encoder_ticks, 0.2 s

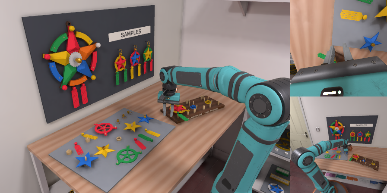R joints 41 -16 121 0 74 41, 382 -277 99, 0 0 -100, 99 15 0, 26. Camera 85 719 708, 36 -82 -44, -92 -39 -1
2512,1868,3426,2046,2895,2510,26

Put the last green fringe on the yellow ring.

2487,1858,3435,2049,2895,2659,26
